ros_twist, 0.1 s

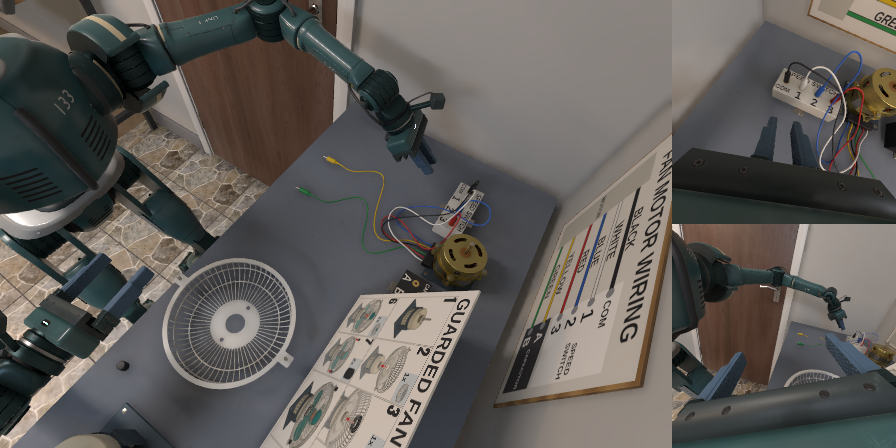R 364 -92 186, -10 99 -7, 90 12 41, 110. L 667 445 93, 65 14 -74, 19 -98 -2, 20. Base. Camera 738 -115 687, -24 46 -86, 85 52 4

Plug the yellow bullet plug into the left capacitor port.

right_twist: {linear: {x: 0.000, y: 0.000, z: 0.000}, angular: {x: 0.00, y: 0.00, z: 0.00}}
right_gripper: {position: 0.110}
left_twist: {linear: {x: -0.163, y: -0.050, z: 0.035}, angular: {x: -0.09, y: 0.83, z: -0.15}}
left_gripper: {position: 0.025}
cmd_vel: {linear: {x: 0.000, y: 0.000}, angular: {z: 0.00}}
